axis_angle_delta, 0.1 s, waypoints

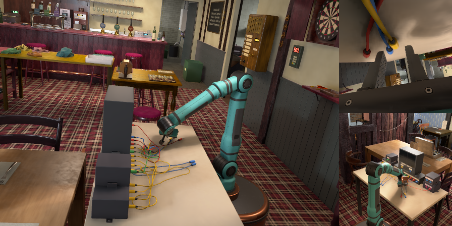R 452 -82 32, -42 -67 -62, 85 -53 0, 31. Camera 1056 1527 767, -32 -89 -32, -95 30 12

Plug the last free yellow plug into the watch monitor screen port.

position: -0.1 -0.1 -1.3; rotation: -0.85 0.49 -0.19 1.9
